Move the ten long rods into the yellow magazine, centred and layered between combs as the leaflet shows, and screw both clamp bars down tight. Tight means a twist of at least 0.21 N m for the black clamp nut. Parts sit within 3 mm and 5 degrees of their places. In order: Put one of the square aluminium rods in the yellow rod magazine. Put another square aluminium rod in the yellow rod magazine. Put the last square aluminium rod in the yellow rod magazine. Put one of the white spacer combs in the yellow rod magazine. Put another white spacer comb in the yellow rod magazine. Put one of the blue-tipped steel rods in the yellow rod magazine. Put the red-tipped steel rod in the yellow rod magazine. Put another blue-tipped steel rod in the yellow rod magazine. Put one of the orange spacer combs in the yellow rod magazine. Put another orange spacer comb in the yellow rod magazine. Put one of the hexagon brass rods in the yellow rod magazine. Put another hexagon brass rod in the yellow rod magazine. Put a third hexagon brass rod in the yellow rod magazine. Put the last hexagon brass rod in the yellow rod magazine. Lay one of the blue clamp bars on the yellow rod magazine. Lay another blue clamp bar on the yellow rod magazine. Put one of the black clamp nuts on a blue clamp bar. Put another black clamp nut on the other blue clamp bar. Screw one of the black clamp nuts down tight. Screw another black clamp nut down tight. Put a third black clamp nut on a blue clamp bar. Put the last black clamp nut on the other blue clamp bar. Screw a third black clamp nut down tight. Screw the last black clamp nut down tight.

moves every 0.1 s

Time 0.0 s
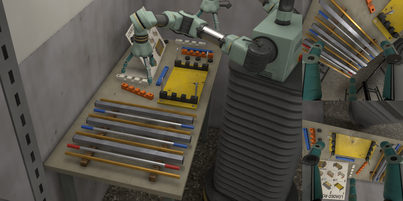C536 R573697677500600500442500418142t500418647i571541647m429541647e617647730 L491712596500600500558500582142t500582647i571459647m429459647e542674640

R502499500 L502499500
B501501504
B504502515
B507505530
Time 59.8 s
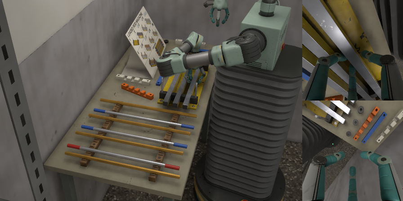C536 R600724753500600500523500597045t500470647i527515646m474516647e662666784 L559775677503600497595497468039t500534647i520486645m479488644e521718618

Lt500497500i509499502m485493504
Rt500498500i501501500m499501500 Li505499501m489493503
R499500500t500497500i502502500m498501500 L498491499i502500501m492493502
R497501502 L498479499t500501500i503499500m492492501
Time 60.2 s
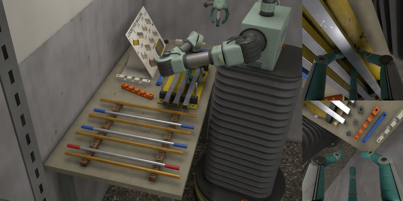C536 R599724753500600500523500597049t500467647i528516646m472516647e662666784 L559774677502600497595497468049t500531647i526485647m468484648e521718619

R496503504 L493470499501491500500t500502500m493492500
R495504506 L487469498500479500500t500502500i502499500m498496500
R494506508500501501500 L480475498499467501500m505502499
R493507509 L477483499499462501500m507504499e498501491
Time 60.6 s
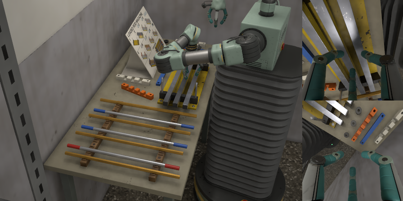C536 R597726756500600500524500597050t500467647i529517646m472517647e661667784 L553764677502600498600497496053t500533647i528484647m467480647e518712617

R491508511 L476490499499460501500e499504490
R490509512 L476493499499459501500e498500491
R488510514501500500500 L475494499499459501500e497496490
R488511515 L476494499499459501500e497493493
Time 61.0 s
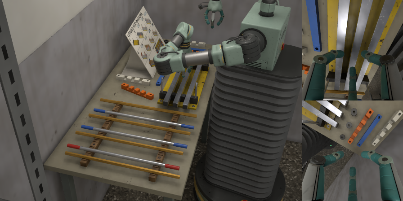C536 R593730761500600500524500597050t500467647i529517646m472517647e660668785 L544762677503600498588499547050t500533647i528484647m470483647e518712614

R487512517501501500500 L476494499499460502500e498496494
R487512517 L476493499500460502500e498495494
R487513518 L475493499500460502500e497493493
R486512517 L475493498500459501500
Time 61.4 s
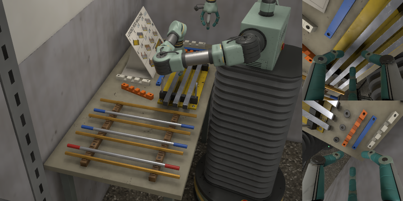C536 R588735768500600500525500597050t500467647i529517646m472517647e656669785 L535760677502600498554500584050t500533647i528484647m470483647e517710611

R486513517 L476494498499459501500e498494496
R486512517 L476494499499459501500e499497498
R486512518500501501500 L475493499499460501500e499496499
R487513518 L475493499500460501500e498493498
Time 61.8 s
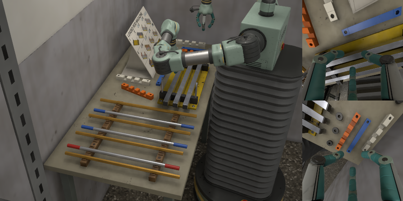C536 R582740775500600500526500597050t500467647i529517646m472517647e652670785 L525758677502600498504502600050t500533647i528484647m470483647e516708609

R486513517 L476493499500460502500
R487513517 L476493499500459502500e498492498
R486512517501501500500 L476494499500459501500e499495501
R486512517 L475494499500459501500e498491501
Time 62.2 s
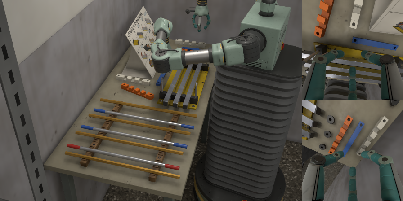C536 R577746782500600500527500596050t500467647i529517646m472517647e647672786 L516756677502600499454502589050t500533647i528484647m470483647e515706608

R486513517 L476494499500460501500
R486513517 L476493498500460501500
R487512518 L476493498500459501500e499493504
R487512517500501501500 L476493499500459501500
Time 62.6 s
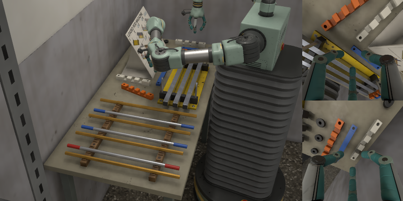C536 R572751789500600500527500596050t500467647i529517646m472517647e641674785 L507754677501600499416502554050t500533647i528484647m470483647e515704608

R487512517 L476493499499459501500e500492506
R486513517 L476494499500460501500e500495507
R486512517 L476493499500460501500e500495508
R487512516 L476494499500460501500e500493508
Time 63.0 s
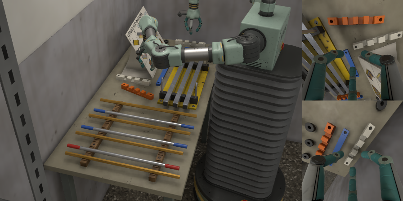C536 R567757796500600500528501596050t500467647i529517646m472517647e635677785 L498752678501600499400501505050t500533647i528484647m470483647e515701610

R488511515 L476493499500459501500e500493511
R490510513 L476493498500459501500e500493512
R492511510501501500500 L476493498500459501500e501493511
R494511508 L476493498500460501500e501493513
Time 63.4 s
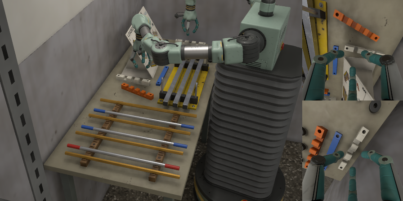C536 R563761801500600500528500596050t500467647i529517646m472517647e629680784 L488750678501600499411500454050t500533647i528484647m470483647e515698612

R495511505 L476494499500460501500e502492514
R497511503 L476496500500460501500e503494517
R498509501 L478500503501459501500e503496521
R499507501 L483507507501460500500e505500525
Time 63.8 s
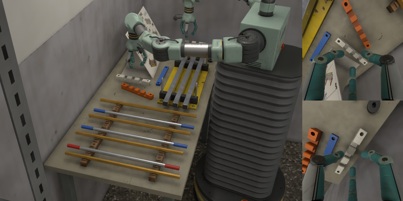C536 R561766803500600500529500596050t500467647i529517646m472517647e626683783 L479749679501600500446500416050t500533647i528484647m470483647e515696617

R500506500 L494522514501469500500e507509527
R500504499 L507538521500482501500e510521529
R501503499 L512544520500493501500e512529524
R501502499 L510539514
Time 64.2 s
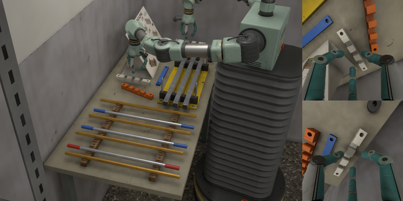C536 R561768803500600500529500596050t500467647i529517646m472517647e625684783 L480761685501600500466500406050t500533647i528484647m470483647e518702625

R501501499 L506526505
R501500498 L503516501
R501499498 L501507498
R501499498
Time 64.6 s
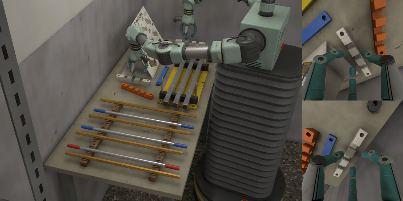C536 R561769803500600500529500596050t500467647i529517646m472517647e625685783 L481769687500600500466500406050t500533647i528484647m470483647e520707627

L502500498
hold
hold
R502508498 L502508499
R503518498 L502518500
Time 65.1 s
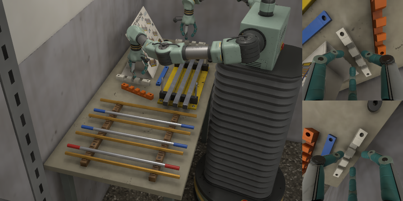C536 R561769803500600500529500596050t500467647i529517646m472517647e625685783 L481770687500600500466500406050t500533647i528484647m470483647e520707627

R503525498 L502525500500499500500e507509511
R502523498 L502522500
R501517498 L501516499
R501510498t500504500i497498500m504498500 L502510498t500496500i496502500m504502500
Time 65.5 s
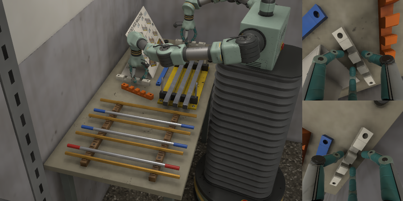C536 R562778803500600500529500596050t500467647i529517646m472517647e624690782 L482778688500600500467500406050t500533647i528484647m470483647e522711629

Rt500505500i496497500m505497500 Lt500495500
Rt500505500 L502500498t500495500i495503500m504503500
Rt500505500i496498500m505497500 Lt500495500i496503500m504503500
Rt500505500i496498500m505497500 Lt500495500i496503500m504503500
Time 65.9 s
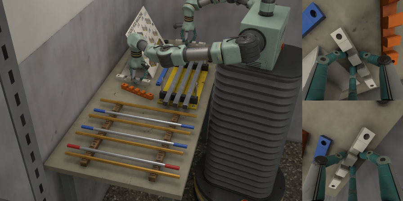C536 R562780803500600500529500596039t500473647i525514646m477514647e624691782 L482780688500600500467500406039t500527647i523487647m475486647e522711630

Rt500505500i496498500m505497500 Lt500495500i495503500m505502500
Rt500505500i496498500m505497500 Lt500495500i495502500m505502500
Rt500501500i496498500m505497500 Lt500500499i495503500m505502500
Ri496497500m505496499 Li495503500m504503500
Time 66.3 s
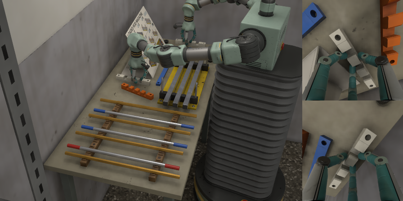C536 R562780803500600500529500596031t500476647i521512647m481511647e624691782 L482780688500600500467500406030t500524647i520488647m480488647e522711630

Rt500503499i498499499m503498498 Lt500498499i498502499m501501499
Rt500508497i494497497m506496496 Lt500494499i495503497m504503498
Rt500511496i491495495m510494495 Lt500490497i491505495m508505496
Rt500511496i489494495m511492495 L501497498t500489496i488507494m511506495
R501493499i490493495 L501487498m511507495
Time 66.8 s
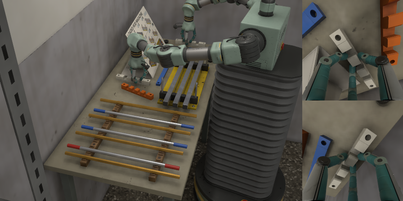C536 R562780803500600500529500596028t500477647i519512646m483511647e624691782 L482780688500600500467500406027t500523646i517488647m482488646e522711630

R501486498 L501474496500502501500i490508495
R500478498 L502463487500511501500
R500473495 L503459476500521500500
R500470488 L502464465500531500500
